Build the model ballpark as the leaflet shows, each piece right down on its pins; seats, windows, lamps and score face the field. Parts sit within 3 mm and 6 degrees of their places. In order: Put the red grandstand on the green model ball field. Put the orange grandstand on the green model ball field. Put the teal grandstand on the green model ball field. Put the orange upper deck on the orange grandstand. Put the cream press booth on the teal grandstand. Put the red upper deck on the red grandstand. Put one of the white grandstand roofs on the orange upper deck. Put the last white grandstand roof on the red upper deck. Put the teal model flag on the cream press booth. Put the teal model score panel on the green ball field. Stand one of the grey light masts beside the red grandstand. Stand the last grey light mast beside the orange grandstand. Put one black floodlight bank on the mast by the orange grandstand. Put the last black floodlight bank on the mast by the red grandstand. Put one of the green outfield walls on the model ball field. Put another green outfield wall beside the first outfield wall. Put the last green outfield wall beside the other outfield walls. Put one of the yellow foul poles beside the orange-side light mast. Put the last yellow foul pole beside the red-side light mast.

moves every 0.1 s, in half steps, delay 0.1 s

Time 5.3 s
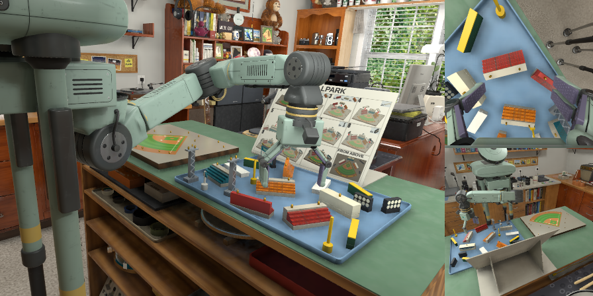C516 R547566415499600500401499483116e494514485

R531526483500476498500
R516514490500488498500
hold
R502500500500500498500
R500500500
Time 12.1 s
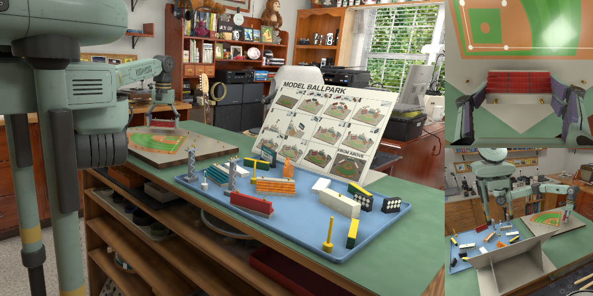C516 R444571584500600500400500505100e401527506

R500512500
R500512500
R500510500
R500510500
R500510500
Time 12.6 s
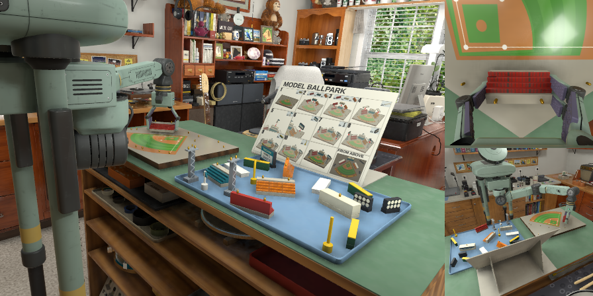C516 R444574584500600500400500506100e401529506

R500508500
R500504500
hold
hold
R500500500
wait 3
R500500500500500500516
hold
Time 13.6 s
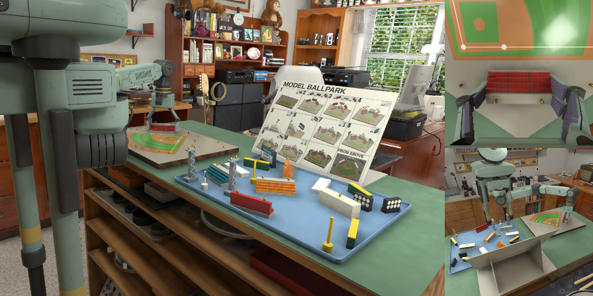C516 R444576584500600500400500506100e401529506

hold
hold
hold
hold
R502488500
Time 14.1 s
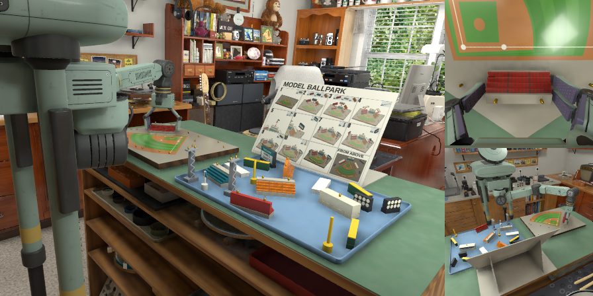C516 R444576584500600500400500506116e401529506

R503454495500498500500
R511426483500490500500
R528420461500474500500
R546432439500458500500
R555460424500450500500
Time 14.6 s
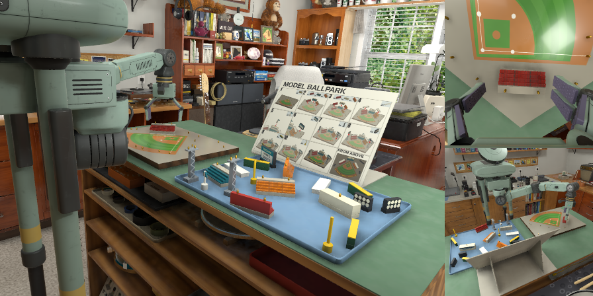C516 R447563580500600500400500497116e401523505

R560482417498446500500
R563496414498444500500
R563502414498442498500
R562504417498444498500
R563504414498442498500
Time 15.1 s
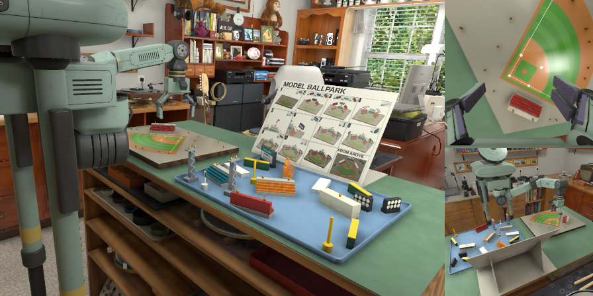C516 R464557557500600501416500445116e396515499

R562504417498444498500
R563506414498444498500
R565506412498444498500e513494503
R563504414500444498500e517506513
R564504416500444498500e524510517
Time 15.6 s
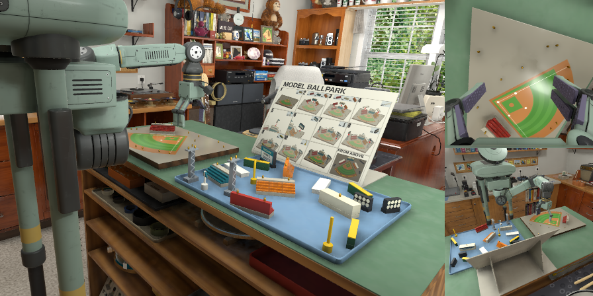C516 R478558537500600500449500414116e398511498

R563504414498444498500e529496512
R561504415498444500500e536502517
R562504417498444500500e540498516
R564504416498444498500e547504520
R563504414500444498500e554508523
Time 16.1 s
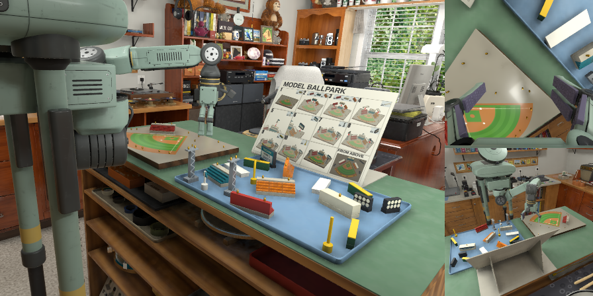C516 R494559515499600501498501400116e406511502

R562504417500444498500e560512524
R564504416498442498500e565504518
R563504414498442500500e573500515
R563504414500444500500e576498512
R560504417500446498500e578502509
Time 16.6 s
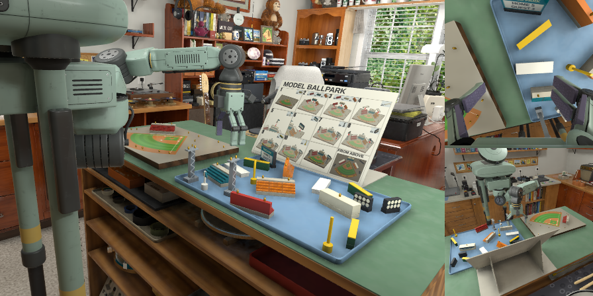C516 R512560490499600500552501415116e427511507

R560502417498444498500e586512510
R562502417498442500500e590504501
R564504416500442500500e593504496
R564506416500444498500e592500488
R560512417500446498500e592512488
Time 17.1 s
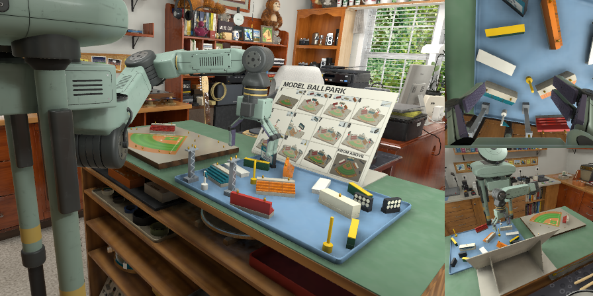C516 R527561470499600500585501447116e446512507

R558522420500446498500e590510482
R550532432500454500500e573502480
R535540453500468498500e548508487
R517538476500484498500e529528502
R506524490498494498500e516536509
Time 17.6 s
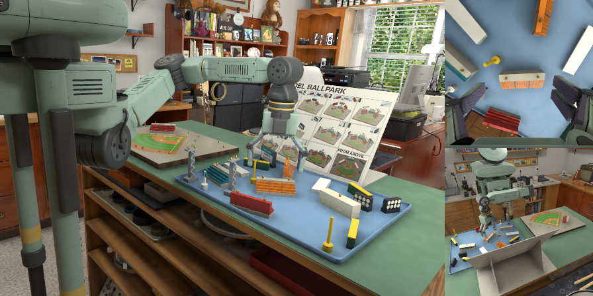C516 R541569451500600501599500488116e468515503

Re506524507
R500500500
hold
hold
R500512502
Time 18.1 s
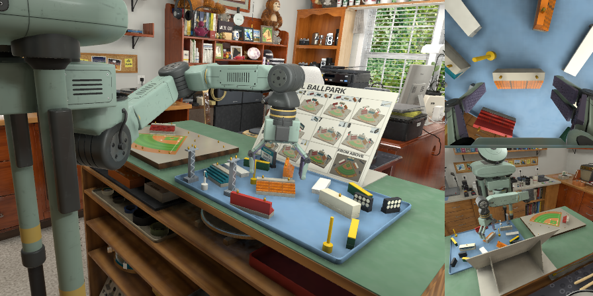C516 R541570450500600500599500489116e469518504

R501524504
R501536504500498500500
R500540502
R500532502
R498522500
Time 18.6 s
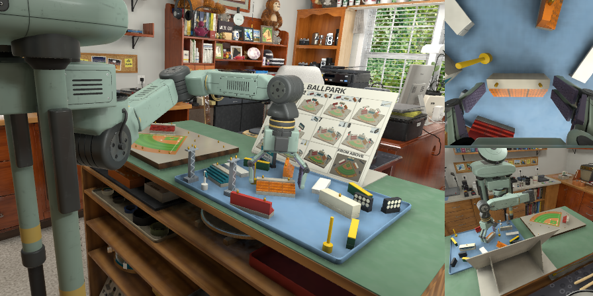C516 R541578451500600500600500490116e469521505

R498512500
R500506500
hold
hold
hold
R500500500500500500478
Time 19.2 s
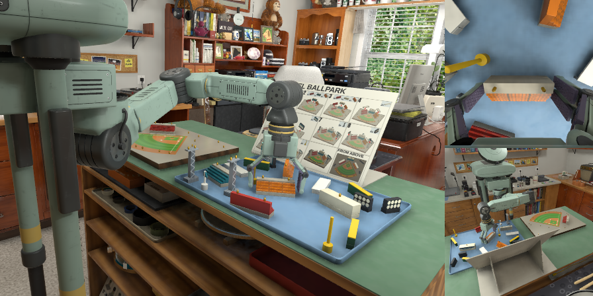C516 R541580451500600500600500490116e469522505

hold
hold
hold
hold
hold
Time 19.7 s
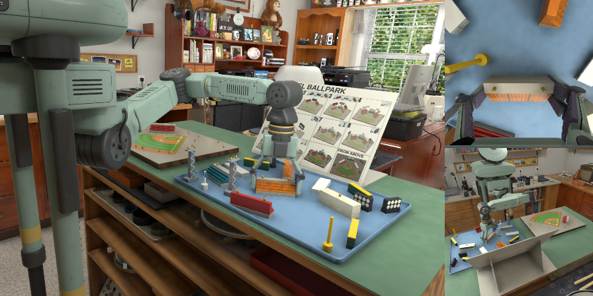C516 R541580451500600500600500490100e469522505

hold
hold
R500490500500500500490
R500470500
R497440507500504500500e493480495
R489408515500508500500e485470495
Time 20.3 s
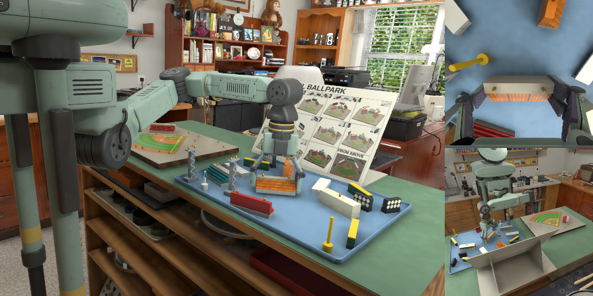C516 R541576451500600500599500490100e468520505

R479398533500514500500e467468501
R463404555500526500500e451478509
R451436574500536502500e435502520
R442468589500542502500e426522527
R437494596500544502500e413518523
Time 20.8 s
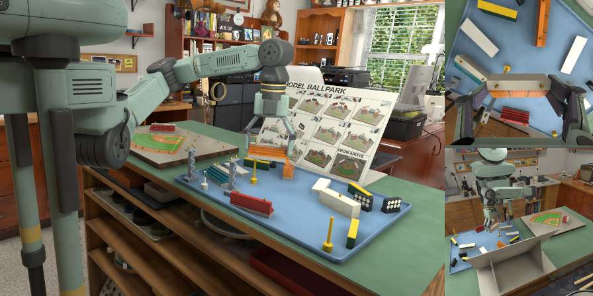C516 R534555462501600499596499472101e458516507

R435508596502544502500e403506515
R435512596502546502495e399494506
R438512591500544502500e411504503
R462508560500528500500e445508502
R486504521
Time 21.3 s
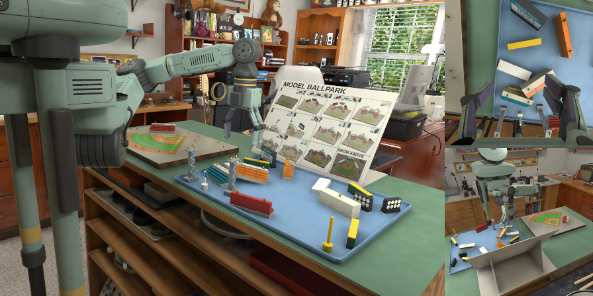C516 R518556487500600500577500436094e434519511

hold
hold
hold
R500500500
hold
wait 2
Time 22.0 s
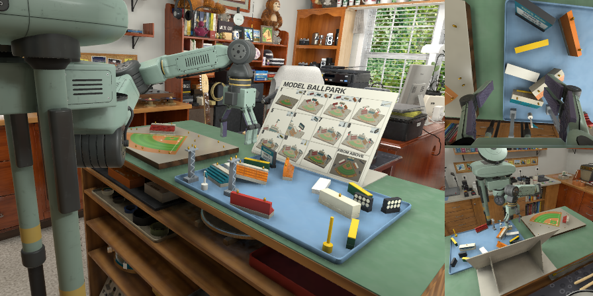C516 R516556490500600500574500433094e431520511

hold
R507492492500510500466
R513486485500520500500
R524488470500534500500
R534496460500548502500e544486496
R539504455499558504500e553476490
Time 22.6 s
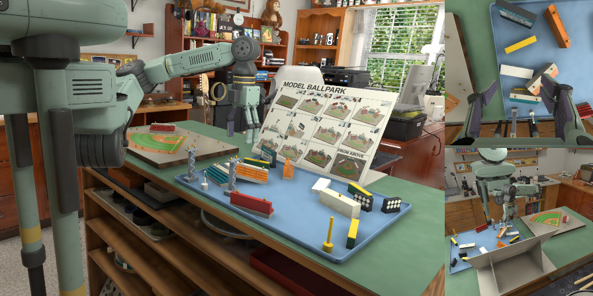C516 R519554485500600500560500420076e435519511

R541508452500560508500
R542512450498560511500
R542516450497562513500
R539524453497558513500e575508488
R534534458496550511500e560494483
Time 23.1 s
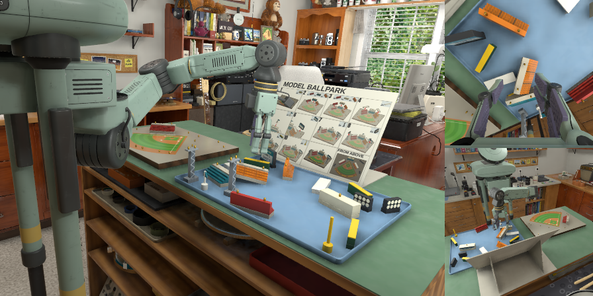C516 R530557473491600500509501400060e453517508

R519540475496530511500e536496488
R506542490498512511500e523506495
R500528498
R500512500500500502500
hold
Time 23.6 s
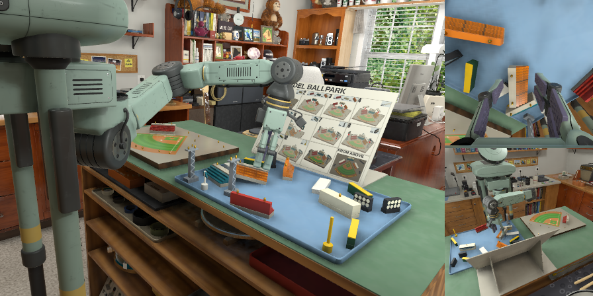C516 R534566468482598501491499400060e464518506

hold
R496510501
R492520502500500502500
R490526502
R492528502502500502500
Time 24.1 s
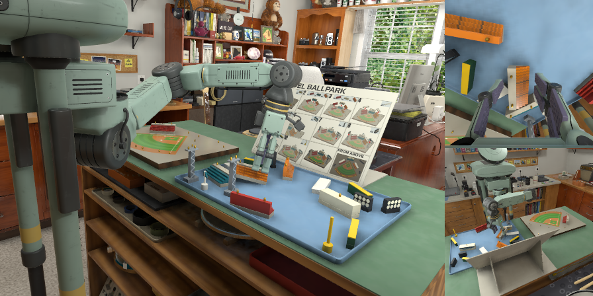C516 R533569468481598501490499400060e463519506

R494530501
R498528498
R500526500
R500522500
R500514500
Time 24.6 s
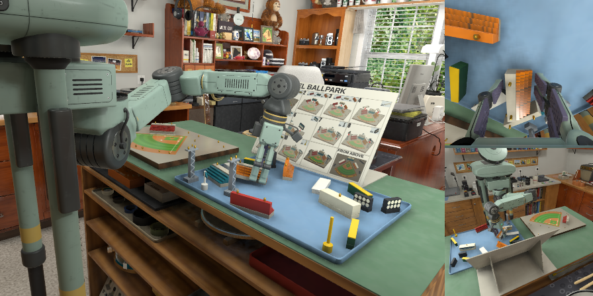C516 R532576468481598502490500400060e463522507

hold
R502502500
hold
R500500500
hold
R500500500500500500480
R500500500
hold
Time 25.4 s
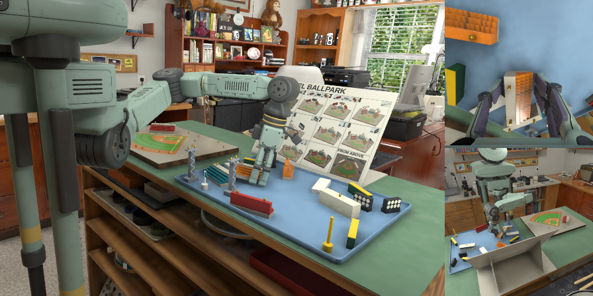C516 R532578468481598502490500400057e463523508

hold
hold
hold
hold
R500500500500500500490
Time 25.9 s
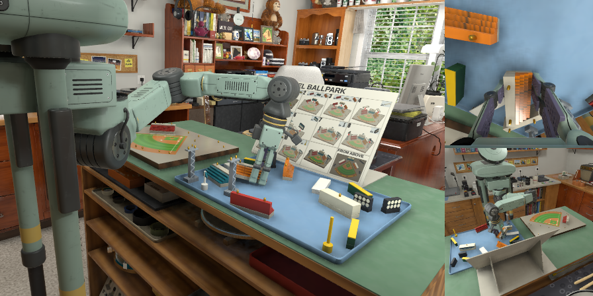C516 R532578468481598502490500400046e463523508

R500498500
R500492500
R500484500
R500476500499500494500
R500470500497500488500
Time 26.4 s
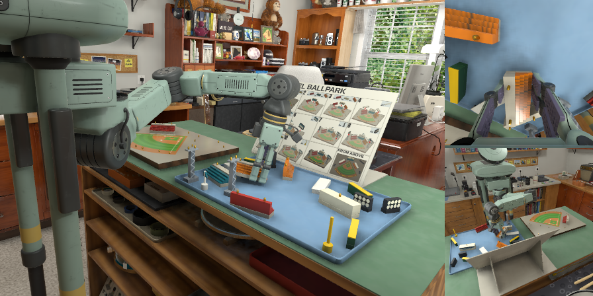C516 R532576468482598502490500400045e463522507

R500464500498500482500
R502460500498500480500
R502464500498500482500
R502472500499500486500
R500482500498500492500
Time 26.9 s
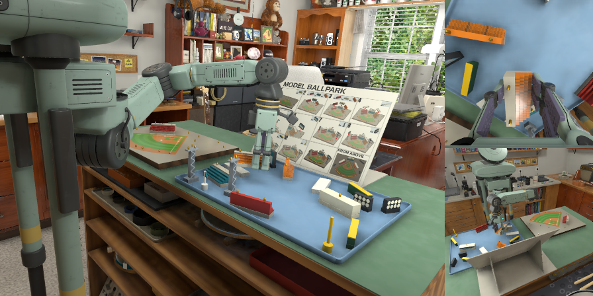C516 R532567468497600500490500400045e455520509

R500492500499500496500
hold
hold
R490490512500508500500
R476482530500520500500
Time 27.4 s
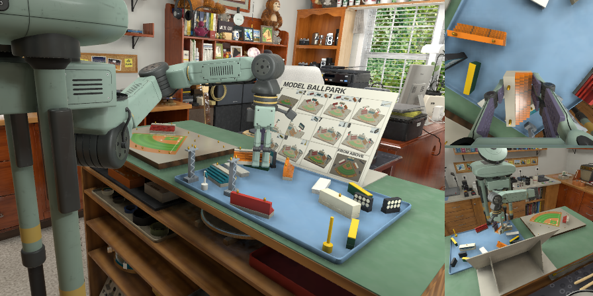C516 R532565469500600500488500401045e452520509

R459482554500534500500
R444492572500544500500e422504509
R436498584500552502500e411506507
R433502586500554502500e410504501
R433504586500556502500e411504497
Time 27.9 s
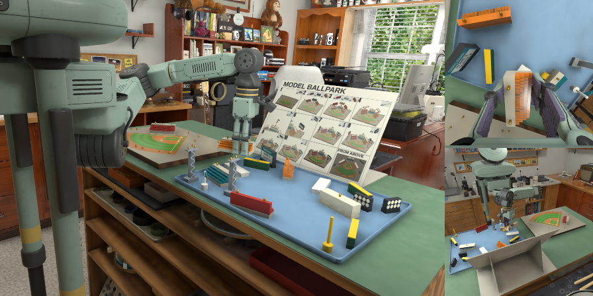C516 R519562485500600500455500411045e437521512

R435506584500554500500e414498490
R433504586502556500500e419500487
R433504586502556502500e425498484
R435506584502554502500e433498482
R435506586500554502500e441506484
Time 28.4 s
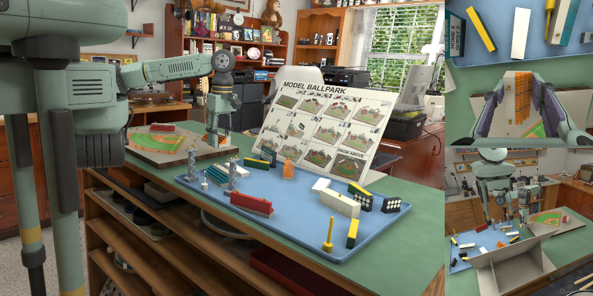C516 R502564508500600500417500444045e415522509

R435504586500554500500e445500481
R433506586500554500500e451502482
R435510584502554502500e455498481
R440514579502550502500e466500485
R456520559502538502500e475502489
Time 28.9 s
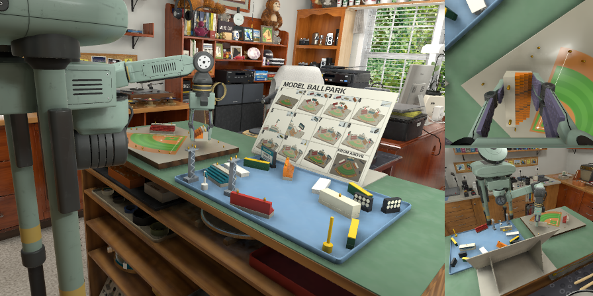C516 R485566530500600499401500488045e401523505

R472522539502526500500
R487516517502514500500
R495506507
hold
hold
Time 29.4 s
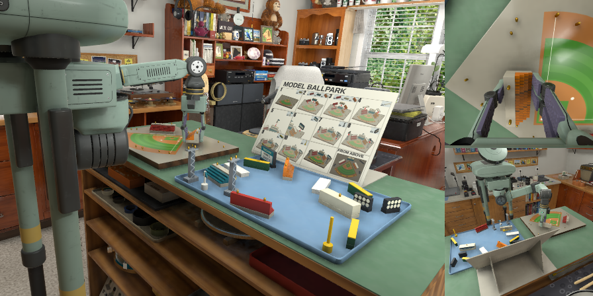C516 R479570538500600500400500505045e397525504

hold
R500502498
R497506497
R498508498500502500500
R498510498
R500510500
R500510500
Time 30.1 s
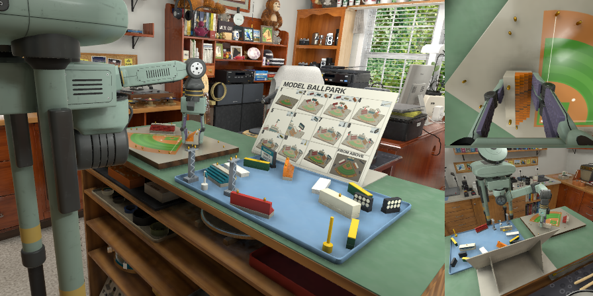C516 R479572537500600500400500506045e397526504

R500510500
R500510498
R500508500
hold
hold
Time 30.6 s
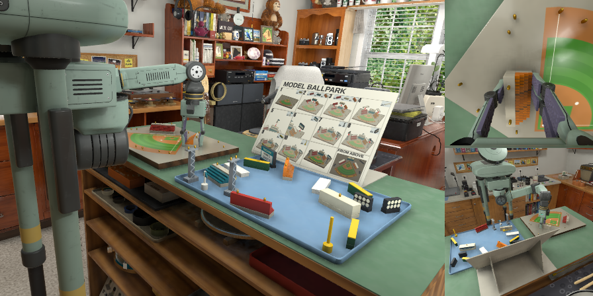C516 R479574537500600500400500506045e396527504

hold
R500500500
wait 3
R500502500500500500540
R500502500500500500540
R500504500500500500540
R500504500500500500540
R500502500500500500540
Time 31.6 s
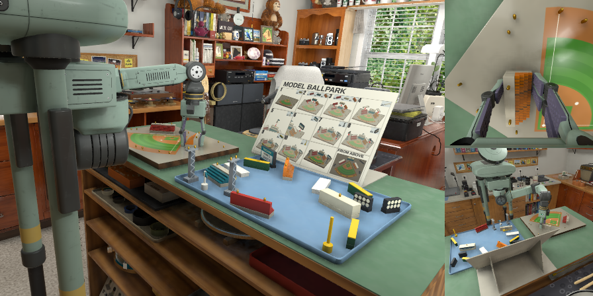C516 R479574537500600500400500506056e396527504

R500500500500500500540
R500500500500500500534
hold
hold
hold
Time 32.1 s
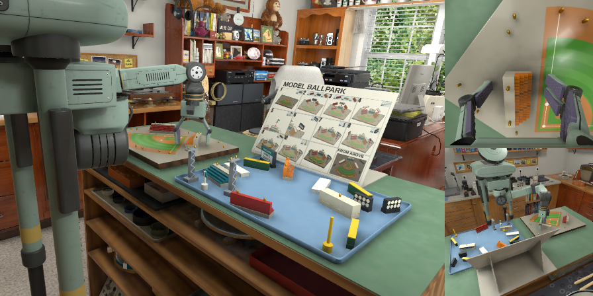C516 R479575537500600500400500506100e396528504

hold
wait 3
R500490500
R500466500
R503442495500494500500
R508426482500482500500
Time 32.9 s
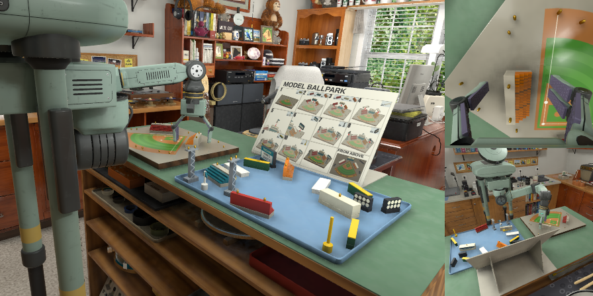C516 R479572537500600500400500506108e397526504

R515432464500466500500
R522460444500448500500
R528488430500436500500
R529502426498434500500
R530504424498432500500
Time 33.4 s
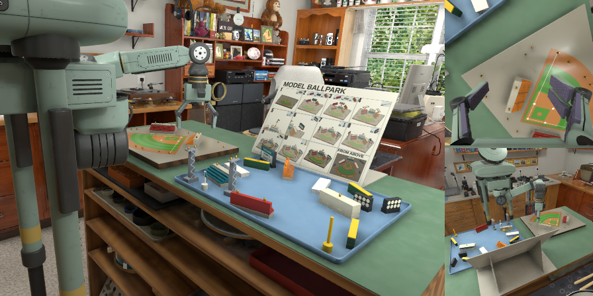C516 R484559524500600501406500465108e399514500

R530506424500430498500e510488500
R530506424500430498500e514502507
R529506426498432498500e519508512
R529506426498432500500e525500511
R530506424498432500500e527500512
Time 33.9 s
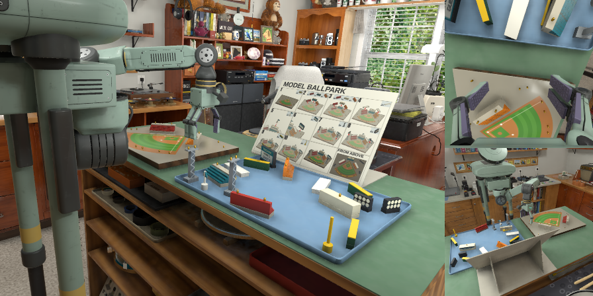C516 R491560506500600501440500420108e402512501

R530508424498432500500e534506517
R531508426500432498500e537510519
R529508428500432498500e540506516
R529508426498432500500e544496513
R529510426498432500500e550494512
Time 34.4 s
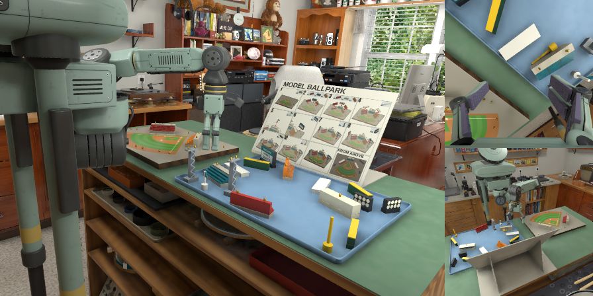C516 R500562485500600501505501400108e414512505

R529514428500434500500e553506517
R525522437500442498500e551512515
R518530459498462498500e537528519
R506530480498482500500e522536518
R503520493498492500500
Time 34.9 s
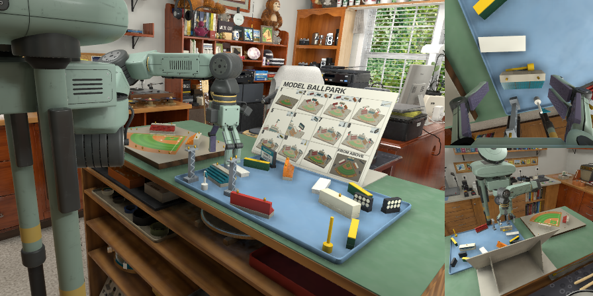C516 R505567470500600500549500413108e424514508

R502510498
R500502500
hold
hold
R497512497
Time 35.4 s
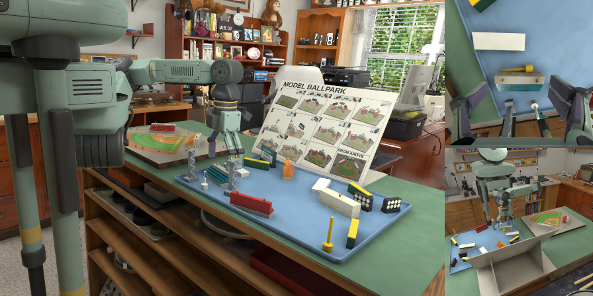C516 R506570469500600500552500414108e425517509

R495524495
R495538495
R495542497
R498538498
R500526498
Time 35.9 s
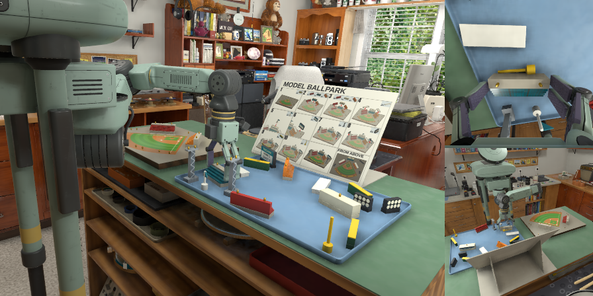C516 R505578468500600500552500414108e425519510

R500514500
R500506500
hold
hold
R500500500500500500487
hold
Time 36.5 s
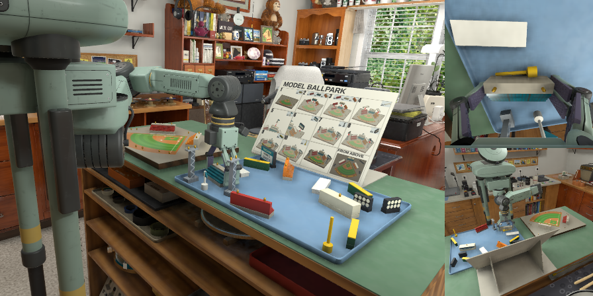C516 R505580468500600500552500414108e425521511

hold
hold
hold
hold
R500496500500500500492
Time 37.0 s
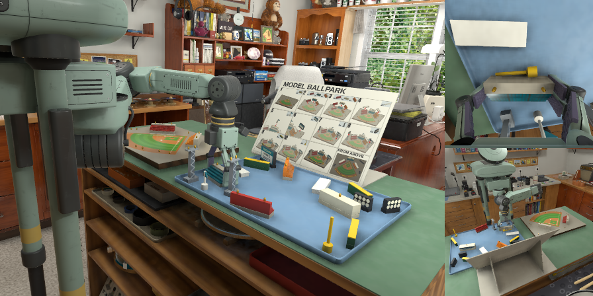C516 R505580468500600500552500414100e425521511

R500474500
R499448504
R492424528
R484414559500498500500
R476436595500494500500e447506491
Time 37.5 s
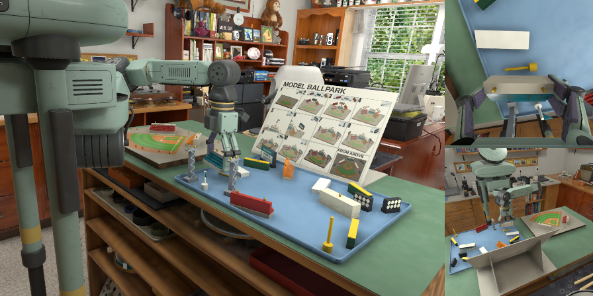C516 R504568472500600500551500414100e423517509

R470464623500492500500
R466490634500494502500
R464496641502494502500
R464500641502492502500e457490483
R464500641502492500500e467482483
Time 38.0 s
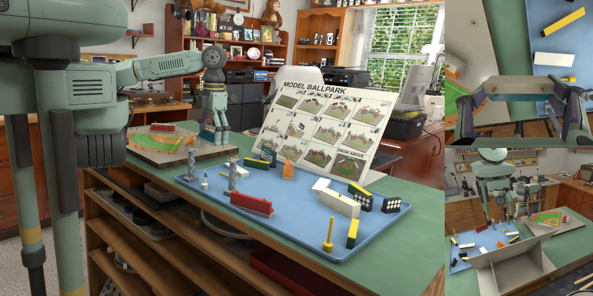C516 R496561504500600499556499417100e409522507

R464500641504492499500e480498492
R463500639504492499500
R464502641502492502500
R465500641502494502500
R465502639502494502500
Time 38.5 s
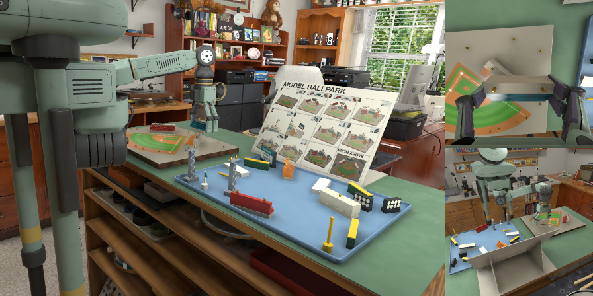C516 R486561541500600498562498422100e405522506

R467506636504492501500
R466518634504492501500
R469534619504494501500
R478546585
R491548543504498501500
